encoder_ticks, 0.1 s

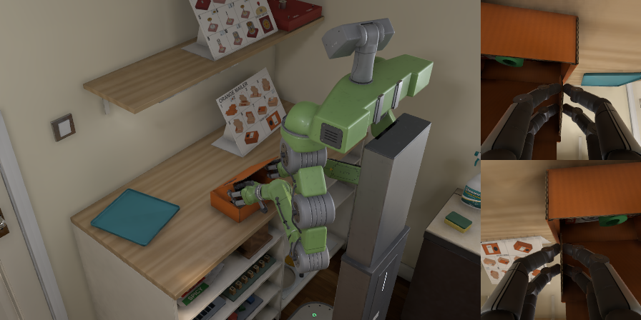R joints -31 -32 3 130 126 61 119, 437 -123 122, 86 -4 -51, 7 100 3, 0, tips 19 -5 146, 18 7 146, -18 7 146, -18 -5 146. L joints -35 -42 24 117 124 62 123, 441 98 121, 86 1 -51, -4 100 -3, 1, tips 18 10 147, 18 -7 147, -18 -9 146, -18 8 147. Torso joints 802. Base. Camera -556 1209 1357, 53 -61 -58, -76 -65 0
1694,1680,2079,3527,3483,2746,3407,0,19,-5,146,18,7,146,-18,7,146,-18,-5,146,1646,1574,2317,3374,3456,2748,3448,1,18,10,147,18,-7,147,-18,-9,146,-18,8,147,802,0,0,2048

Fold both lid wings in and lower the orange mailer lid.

1693,1680,2078,3526,3482,2745,3410,0,19,19,131,18,-28,122,-18,-27,123,-18,26,125,1645,1574,2317,3374,3455,2748,3450,4,18,10,146,18,-9,146,-18,-11,145,-18,10,146,802,0,0,2048
